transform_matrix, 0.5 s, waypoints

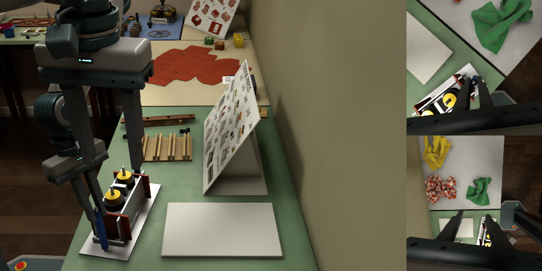R 627 -397 448, 0 0 -100, -99 13 0, 60. L 493 -199 136, 19 -15 -97, -62 -79 0, 17. Base. Camera 780 -819 758, -5 84 -54, 100 5 -1
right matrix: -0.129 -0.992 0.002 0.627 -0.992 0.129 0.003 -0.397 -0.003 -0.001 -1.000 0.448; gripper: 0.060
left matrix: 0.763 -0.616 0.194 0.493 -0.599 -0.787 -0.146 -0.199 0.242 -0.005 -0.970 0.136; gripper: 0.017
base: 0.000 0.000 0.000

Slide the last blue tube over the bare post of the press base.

right matrix: -0.130 -0.992 0.003 0.626 -0.992 0.130 0.003 -0.397 -0.004 -0.002 -1.000 0.448
left matrix: 0.764 -0.617 0.191 0.492 -0.597 -0.787 -0.152 -0.199 0.244 0.002 -0.970 0.123; gripper: 0.030
